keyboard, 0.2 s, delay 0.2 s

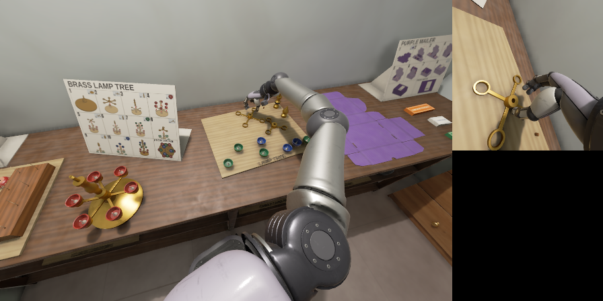R 127 494 616, 0 100 0, -74 0 67, 39, tips 12 13 105, 20 64 105, 5 65 106, -8 34 55. Base. Head -31 54. Camera 557, 0 81 59, 100 0 0

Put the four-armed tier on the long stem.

> d1 f1 e1
